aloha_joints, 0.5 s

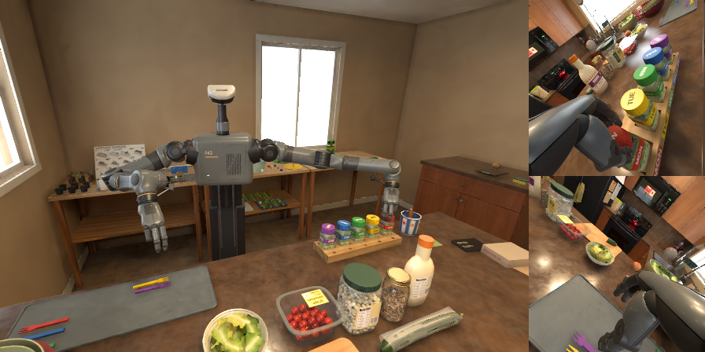R joints 17 68 -20 133 53 -70 34, 519 -218 204, 1 1 -100, 94 35 1, 70, tips 17 3 124, 27 90 125, 6 90 125, -13 40 67. L joints -8 77 27 39 104 -87 -81, 283 775 129, 0 -2 -100, -92 40 -1, 41, tips 22 -19 123, 26 -72 124, 6 -80 125, -14 -43 56. Torso joints 782. Base. Camera 1322 37 701, -94 12 -32, 13 99 1
[-0.140, 1.337, 0.476, 0.686, 1.815, -1.512, -1.421, 0.42, 0.022, -0.019, 0.123, 0.026, -0.072, 0.124, 0.006, -0.080, 0.125, -0.014, -0.043, 0.056, 0.298, 1.190, -0.348, 2.318, 0.929, -1.218, 0.593, 0.73, 0.017, 0.003, 0.124, 0.027, 0.090, 0.125, 0.006, 0.090, 0.125, -0.013, 0.040, 0.067, 0.782, 0.000, 0.000, 0.000]

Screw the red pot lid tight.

[-0.122, 1.360, 0.433, 0.661, 1.850, -1.516, -1.433, 0.45, 0.022, -0.018, 0.123, 0.026, -0.074, 0.124, 0.006, -0.081, 0.125, -0.013, -0.043, 0.056, 0.300, 1.190, -0.348, 2.317, 0.930, -1.219, 0.593, 0.73, 0.017, 0.003, 0.124, 0.028, 0.089, 0.125, 0.006, 0.091, 0.125, -0.013, 0.040, 0.067, 0.782, 0.000, 0.000, -0.001]
